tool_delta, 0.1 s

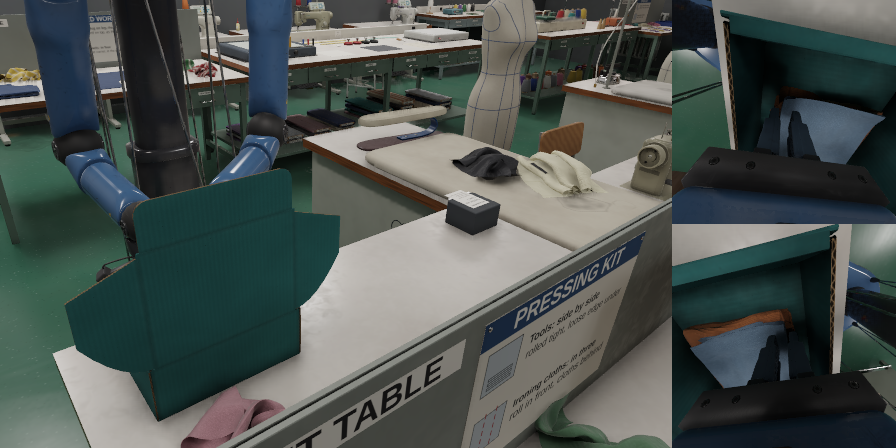R -323 651 831, 4 100 6, -60 -2 80, 17. L -237 651 897, -9 100 -3, 60 2 -80, 16. Base. Camera 724, 1 46 89, 100 -3 0

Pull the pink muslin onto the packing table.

R499506490499500500500 L499496490500500500500 B500500500
